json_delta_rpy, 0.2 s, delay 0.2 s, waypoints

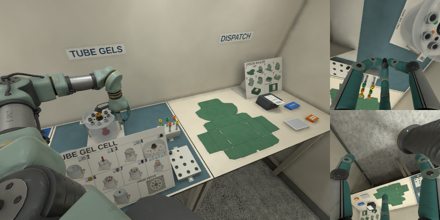R 308 -460 1345, 0 0 -100, 0 100 0, 142, tips 0 -82 147, 71 41 147, -71 41 147. L 403 507 1051, 0 0 -100, -21 98 0, 13, tips 0 15 146, 13 -8 146, -12 -7 146. Base. Head 33 40. Camera 95 46 1549, 64 41 -65, 54 -84 0

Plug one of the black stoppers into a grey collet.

{"right": {"position": {"x": 0.1, "y": 0.0, "z": 0.0}, "rotation": {"roll": 0.0, "pitch": -0.1, "yaw": 0.0}}, "left": {"position": {"x": -34.5, "y": 102.5, "z": 41.3}, "rotation": {"roll": 0.6, "pitch": 0.1, "yaw": 4.0}, "grip": 0.00, "thumb": {"thumb_x": 0.0, "thumb_y": -6.9, "thumb_z": -3.0}, "index": {"index_x": -9.4, "index_y": 5.3, "index_z": -4.9}, "middle": {"middle_x": 9.4, "middle_y": 5.6, "middle_z": -5.4}}, "base": {"forward": 0.6, "left": -0.5, "turn_left": 0.0}}
